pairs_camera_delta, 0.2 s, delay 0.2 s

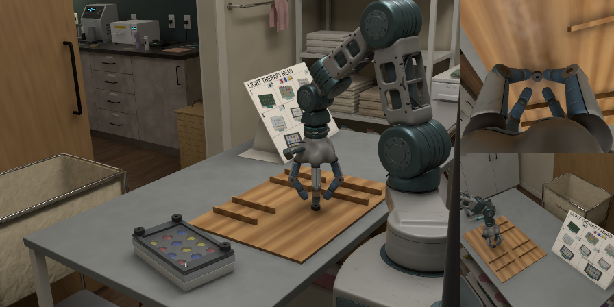R 225 106 1465, 5 95 32, 13 -32 94, 38, tips 0 -29 157, 28 0 157, 0 28 158, -28 0 157. Base. Camera 634, -5 -95 -32

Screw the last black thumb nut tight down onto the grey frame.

position x=+1 y=+29 z=+9 rotation rx=+0.1 ry=-0.1 rz=+0.1 grip=-9 thumb thumb_x=+0 thumb_y=+4 thumb_z=+0 index index_x=-5 index_y=+0 index_z=+0 middle middle_x=+0 middle_y=-6 middle_z=+0 ring ring_x=+5 ring_y=+0 ring_z=+0 | base forward=+0 left=+0 turn_left=+0.0
